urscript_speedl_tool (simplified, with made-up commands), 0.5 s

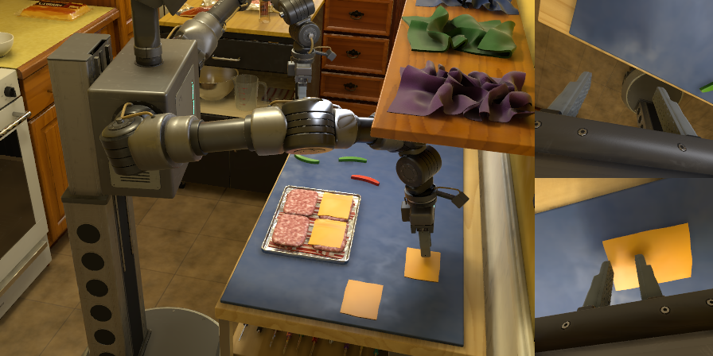R 367 879 1188, 20 98 -5, -25 0 -97, 29. L 113 802 1831, 0 100 0, -2 0 -100, 80. Base. Camera 916, 1 51 86, 100 -1 0

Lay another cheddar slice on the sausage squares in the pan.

right: speedl(in_tool([-0.003, 0.000, 0.026, 0.00, 0.00, 0.00]), a=5)
right: rq_move(196)
left: speedl(in_tool([0.000, 0.000, 0.000, 0.00, 0.00, 0.00]), a=5)
left: rq_move(69)
set_base([0.000, 0.000, 0.000])
